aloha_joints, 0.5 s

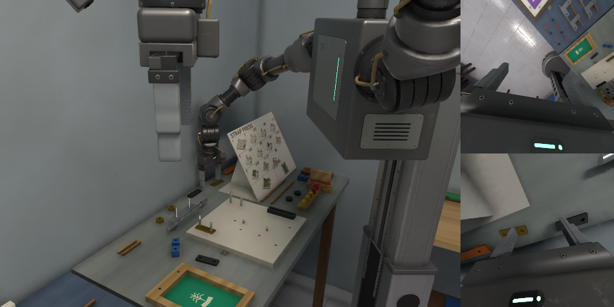R joints 57 59 -101 70 -48 -3 141, 424 -554 46, -1 0 -100, 64 77 0, 87. L joints -15 139 16 104 -70 44 127, 428 477 586, 0 0 -100, 0 -100 0, 110. Torso joints 928. Base. Camera 381 856 703, -3 -93 -36, -100 2 2
[-0.260, 2.430, 0.279, 1.821, -1.213, 0.763, 2.209, 1.00, 0.998, 1.029, -1.758, 1.215, -0.839, -0.046, 2.462, 0.79, 0.928, 0.000, 0.000, 0.000]

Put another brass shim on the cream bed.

[-0.261, 2.430, 0.279, 1.820, -1.213, 0.763, 2.208, 1.00, 0.959, 1.097, -1.756, 1.141, -0.797, 0.035, 2.351, 0.83, 0.928, 0.000, 0.000, 0.000]
